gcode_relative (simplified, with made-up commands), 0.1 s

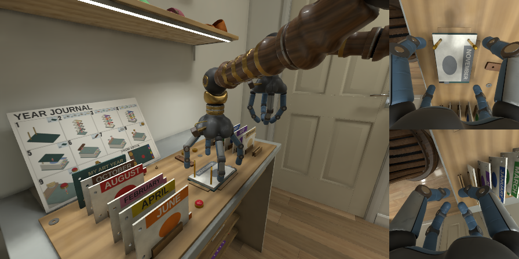R 463 -246 986, 0 0 -100, 45 -89 0, 34, tips 0 -27 179, 26 0 179, 0 27 179, -26 0 179. L 551 9 864, 0 0 -100, 70 71 0, 166, tips 0 93 179, 92 0 179, 1 -93 179, -93 1 179. Base. Camera 249 504 1168, 59 -75 -30, -79 -61 -1

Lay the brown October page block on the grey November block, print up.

T1 G91 G1 X0.0 Y0.0 Z0.0 A0.0 B0.0 C0.0 S41.6
T1 M100 (thumb) 0.0 -6.3 0.4
T1 M100 (index) 5.9 0.1 0.0
T1 M100 (middle) -0.1 4.9 0.0
T1 M100 (ring) -5.8 0.4 0.3
T2 G91 G1 X0.2 Y0.2 Z4.9 A0.0 B0.0 C0.0 S156.5
T2 M100 (thumb) 0.0 -9.2 0.0
T2 M100 (index) -4.4 -0.1 0.1
T2 M100 (middle) -0.9 5.5 0.1
T2 M100 (ring) 4.1 0.0 0.0
